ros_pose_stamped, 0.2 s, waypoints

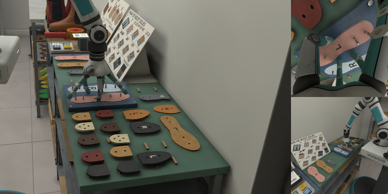R 469 53 43, 0 0 -100, -17 99 0, 65, tips 0 -41 146, 113 -37 129, 24 33 146, -24 33 147, -112 -36 129. Base. Camera 393 -1233 641, 19 89 -42, 98 -18 8
pose: {position: {x: 0.4692, y: 0.0527, z: 0.0434}, orientation: {x: -0.085, y: 0.996, z: 0.000, w: 0.000}}
gripper: {position: 0.0654}
thumb: {thumb_x: 0.0000, thumb_y: -0.0408, thumb_z: 0.1464}
index: {index_x: 0.1130, index_y: -0.0365, index_z: 0.1290}
middle: {middle_x: 0.0237, middle_y: 0.0331, middle_z: 0.1464}
ring: {ring_x: -0.0238, ring_y: 0.0330, ring_z: 0.1467}
little: {little_x: -0.1123, little_y: -0.0363, little_z: 0.1294}
base: {forward: 0.0000, left: 0.0000, turn_left: 0.000}

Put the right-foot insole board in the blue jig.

pose: {position: {x: 0.4669, y: 0.0660, z: 0.0595}, orientation: {x: -0.085, y: 0.996, z: 0.000, w: 0.000}}
gripper: {position: 0.0658}
thumb: {thumb_x: 0.0000, thumb_y: -0.0415, thumb_z: 0.1464}
index: {index_x: 0.1122, index_y: -0.0362, index_z: 0.1299}
middle: {middle_x: 0.0237, middle_y: 0.0336, middle_z: 0.1469}
ring: {ring_x: -0.0242, ring_y: 0.0333, ring_z: 0.1465}
little: {little_x: -0.1120, little_y: -0.0364, little_z: 0.1288}
base: {forward: 0.0000, left: -0.0001, turn_left: 0.000}
